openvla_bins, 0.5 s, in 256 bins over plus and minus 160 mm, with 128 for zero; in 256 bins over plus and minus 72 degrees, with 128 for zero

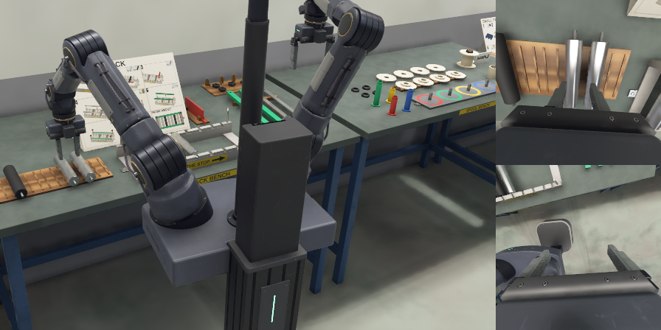R 193 -316 1757, -6 87 49, 90 -17 40, 110. L -573 -36 1818, -6 87 50, 85 -22 48, 43. Base. Camera 981, 6 -87 -49

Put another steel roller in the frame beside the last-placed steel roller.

128 128 128 128 128 128 255 119 132 125 128 128 128 100 128 128 128
